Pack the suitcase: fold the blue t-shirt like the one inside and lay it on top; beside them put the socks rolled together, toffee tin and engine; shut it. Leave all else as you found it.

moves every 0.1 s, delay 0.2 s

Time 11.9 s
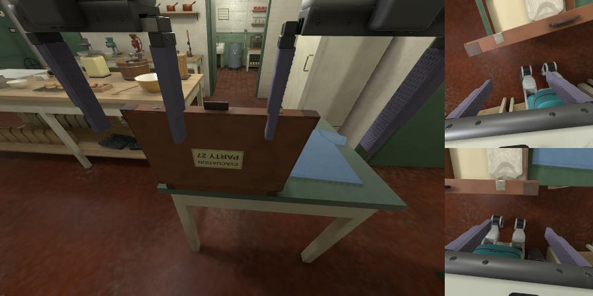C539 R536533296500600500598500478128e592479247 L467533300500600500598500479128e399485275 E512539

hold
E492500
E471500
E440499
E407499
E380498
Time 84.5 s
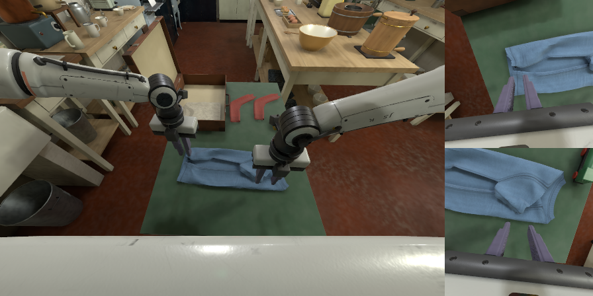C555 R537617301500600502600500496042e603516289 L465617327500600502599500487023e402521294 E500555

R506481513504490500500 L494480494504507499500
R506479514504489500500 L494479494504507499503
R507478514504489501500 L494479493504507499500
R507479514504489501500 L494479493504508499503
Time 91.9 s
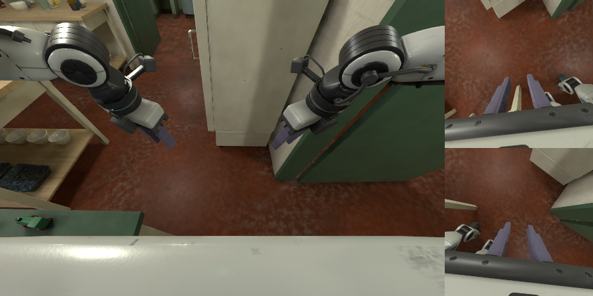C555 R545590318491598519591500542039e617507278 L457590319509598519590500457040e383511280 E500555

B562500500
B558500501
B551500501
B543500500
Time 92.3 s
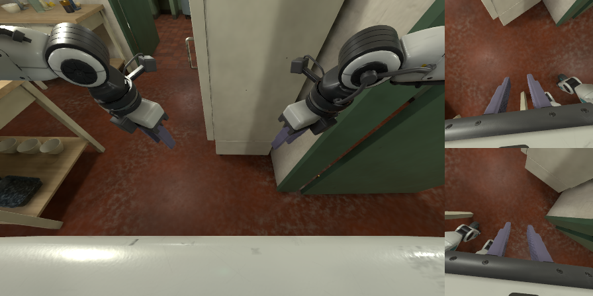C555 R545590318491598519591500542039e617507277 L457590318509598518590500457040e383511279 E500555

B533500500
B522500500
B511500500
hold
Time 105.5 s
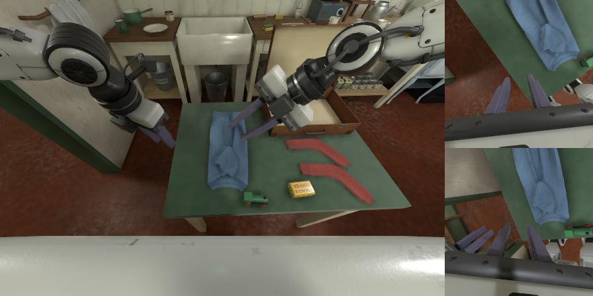C555 R507576322436576514555558440039e603488274 L457590319509598519590500457040e384511276 E500555

R482471538477538525500e499505504
R489473543475539526500e500506505
R498477546474540526500
R506482548473541526500
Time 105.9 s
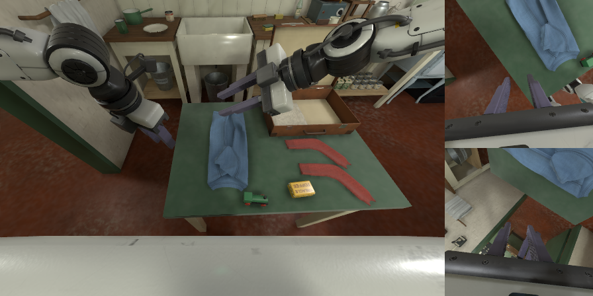C555 R498562341424555535481533408039e602490276 L457590319509598518590500457040e384511276 E500555

R514488548472541526500
R522495545471541526500
R528502541471542525500e501508505
R533510536471542524500e501509506
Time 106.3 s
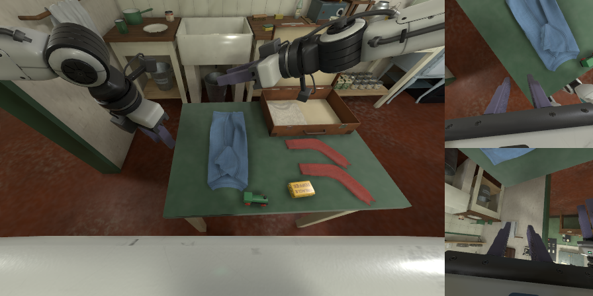C555 R504558359432547556430484430039e602493279 L457590319509598518590500457040e384511276 E500555

R536517529471541524500
R536521522471540524500
R535526513471538522500e500508505
R532529505472537521500e501509505
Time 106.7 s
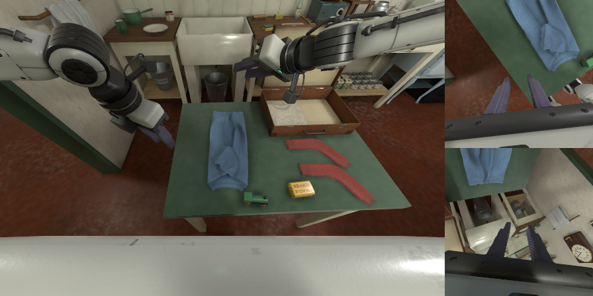C555 R519565372454555570422437499039e602496281 L457590319509598518590500457040e384511276 E500555

R529530499473535520500e501509505
R525529494474533519500
R519528490475531518500
R514525487476529517500
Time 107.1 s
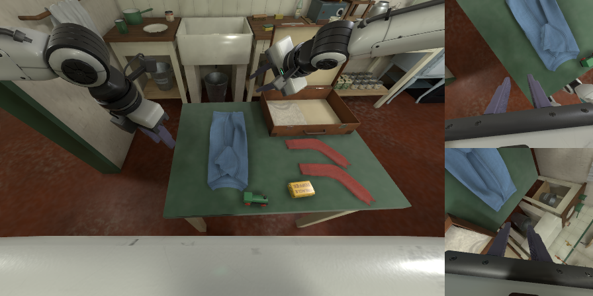C555 R534579372472574561468433567039e603500283 L457590319509598518590500457040e384511276 E500555

R509522485477527516500
R505519484478524515500e501508503
R502516484480521514500e501506502
R500512485482519513500e502507502
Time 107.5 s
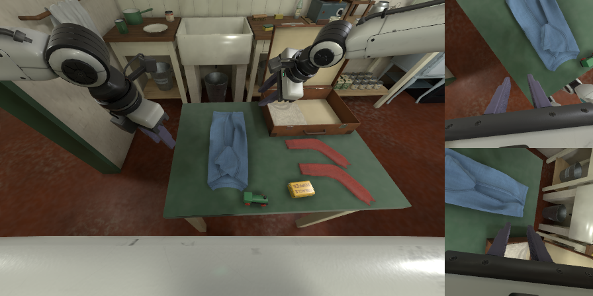C555 R537588366474585546509455589039e604505285 L457590319509598518590500457040e384511276 E500555

R498509487484517512500e502507502
R497507488485515510500
R496505490487512509500
R496503492490510507500
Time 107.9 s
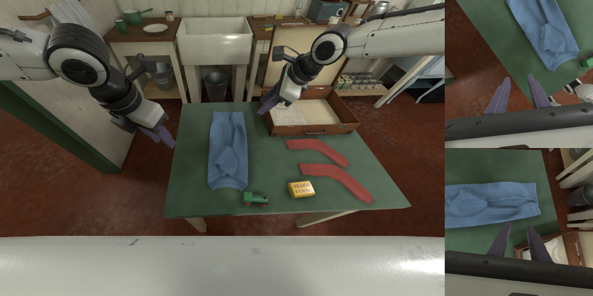C555 R536593360468590531539483590039e604508286 L457590319509598519590500457040e383511276 E500555

R497503493492508506500
R497501495494506504500
R499501497496503502500
hold
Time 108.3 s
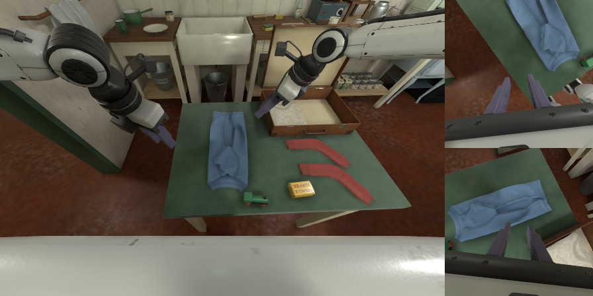C555 R535594357463590524552498586039e605510286 L457590319509598518590500457040e383511276 E500555

R500500500500500501500
hold
hold
R499505504 L505505511501503499500
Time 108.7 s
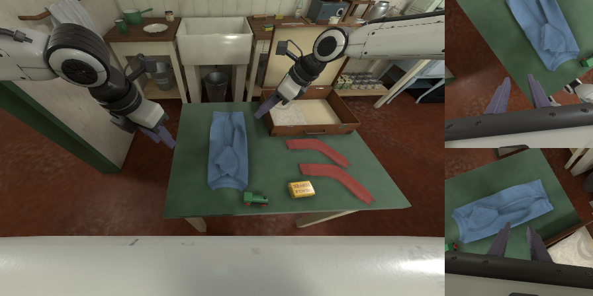C555 R535594357462590523552500585039e606511286 L457590319509598518590500457040e383511276 E500555

R497510509e491503508 L511511522502506498500
R496513511 L513514527502507498500
R496512511 L513514528502508498500
R496512512 L513513528503508498500
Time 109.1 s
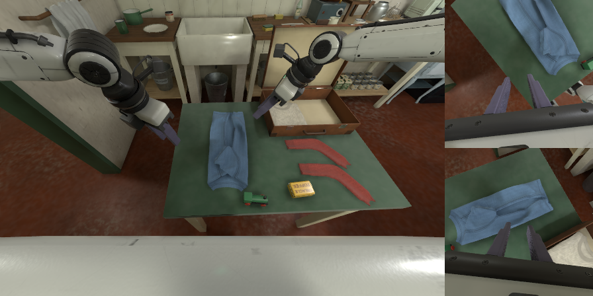C555 R534597360462590523552500585039e603512288 L461594326512597519587499451040e387513280 E500555

R496512512 L514514529503508498500
R496513512 L515515531503508497500
R495514513 L515515532503509497500e515510514
R495515513 L515516532503509497500
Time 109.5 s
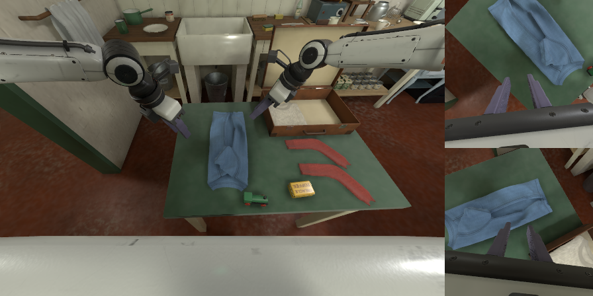C555 R532604366462590523552500585039e599517292 L468601341519596521579498439040e393518287 E500555

R496514514 L516516533504509497500
R496514514 L516516533504509497500
R495515513 L516516533503509498500
R495515513 L516516533503509498500
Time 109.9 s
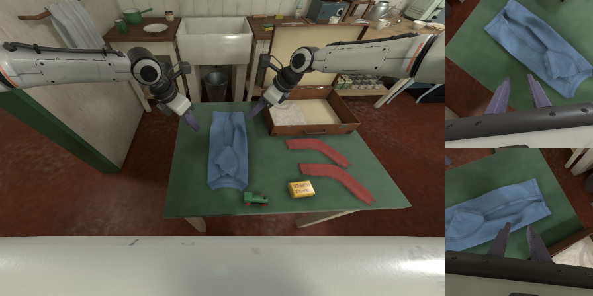C555 R530609371462590523552500585039e594523296 L474607354525594522571497429040e400524294 E500555

R496514514e484511508 L515516532503509497500
R496513513 L514515531504508497500e523517512
R496512512501500499500 L514514530504508498500
R496512511 L514513528503508498500
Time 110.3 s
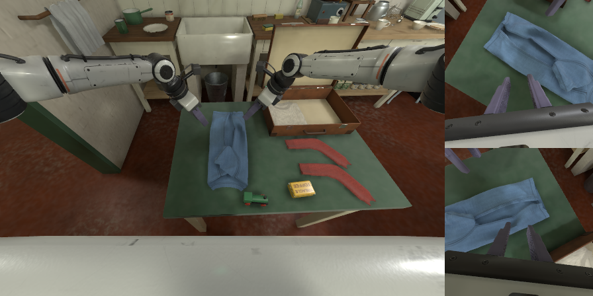C555 R528615377462590523552500585039e587528300 L481614368532592521560498420040e411533299 E500555

R496512511 L513513527503507498500
R496512511 L512513526503507498500
R497511510 L511512524503506498500
R499506506 L507507515502504499500
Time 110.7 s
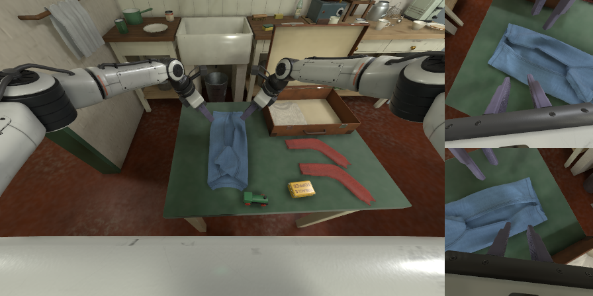C555 R526621382463590523552500585039e581535302 L487620380537591521550499414040e425542303 E500555

hold
hold
R500500500
hold
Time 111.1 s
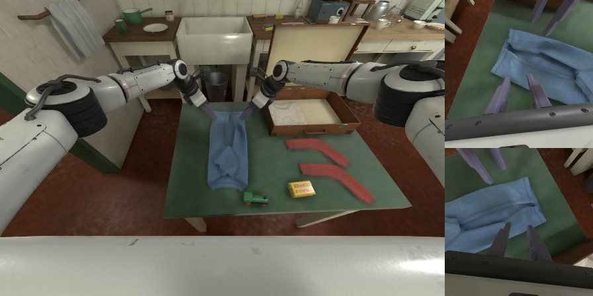C555 R526622383463590523552500585039e579537302 L489622384539590520547500412040e431545304 E500555

hold
B501500500
B503500500
B506500500
B508500500
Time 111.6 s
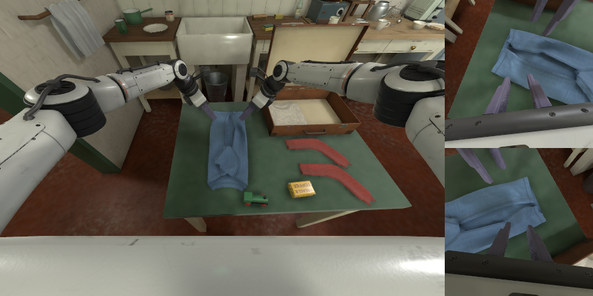C555 R526622383463590523552499585039e579537303 L489622384539590521547500412040e431545304 E500555

B508500500
B506500500
B504500500
hold
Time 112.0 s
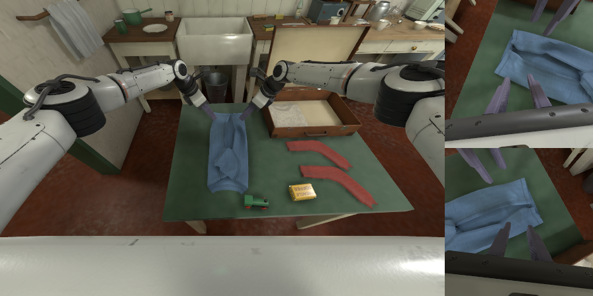C555 R526622383463590523552499585039e579537302 L489622384539590521547500412040e431545303 E500555

hold
hold
hold
hold
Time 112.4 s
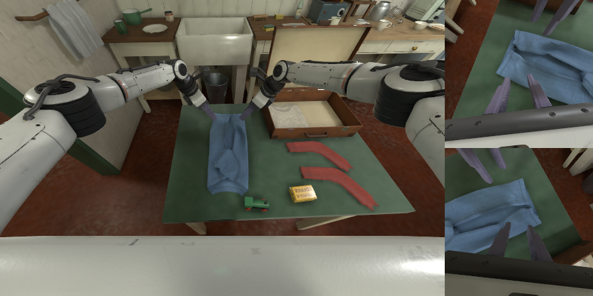C555 R526622383463590523552499585039e579537302 L489622384539590521547500412040e431545303 E500555

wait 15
R500499500e501501500 L500499500e498501500
Re502502500 Le497503500
Re503503500 Le497505501
Re503505499 Le497505501
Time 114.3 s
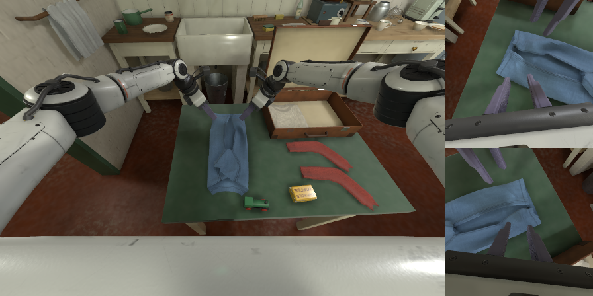C555 R526621383463590523552499585039e579536302 L489620384539590521547500412040e430544304 E500555

Re503506499 Le496506501
Re503506499 Le496507500
Re503507499 Le496508500
Re503507499 Le496508501
